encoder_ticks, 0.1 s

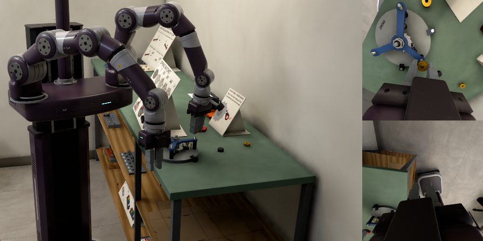R joints -28 52 15 65 0 48 29, 514 50 117, 1 0 -100, -1 -100 0, 21. L joints 39 12 56 87 -8 32 158, 295 401 101, -13 -2 -99, -18 98 1, 27. Torso joints 797. Base. Camera 1616 -700 756, -74 58 -34, 60 80 4
1731,2641,2221,2785,2045,2589,2373,21,2496,2184,2682,3039,1962,2412,3844,27,797,0,0,2048

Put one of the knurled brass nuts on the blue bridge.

1731,2640,2222,2785,2045,2588,2373,21,2495,2192,2684,3035,1967,2406,3841,21,797,0,0,2048
